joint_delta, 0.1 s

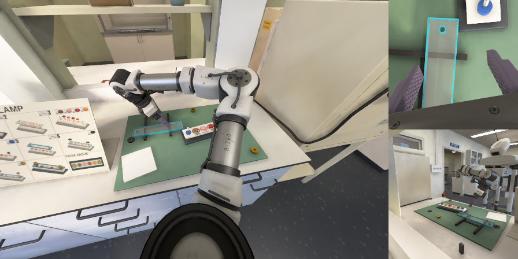R joints 22 114 -91 104 -85 104 138, 703 168 123, 23 -40 -89, -85 -52 1, 84. Torso joints 625. Base. Head 3 46. Camera 251 4 518, 70 3 -71, 5 -100 0

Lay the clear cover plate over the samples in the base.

R386481454399516523587500 B500500500 E501500
